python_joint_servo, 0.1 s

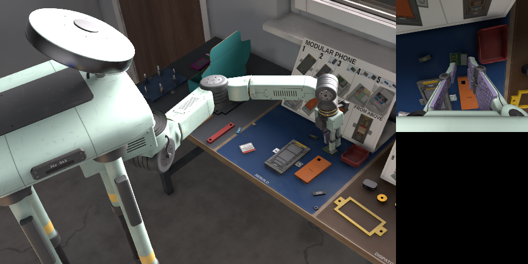R joints -37 82 84 81 103 89 -50, 847 -33 58, 12 -1 -99, 12 -99 2, 24. Torso joints 619. Base. Camera -11 -1054 1315, 26 70 -66, 89 -45 -13
arm.servo_j([-0.650, 1.431, 1.470, 1.413, 1.799, 1.556, -0.865])
arm.gripper.move(0.024)
torso.move(0.619)
base.move(0.000, 0.000, 0.000)

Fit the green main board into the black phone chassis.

arm.servo_j([-0.557, 1.432, 1.475, 1.240, 1.742, 1.598, -0.772])
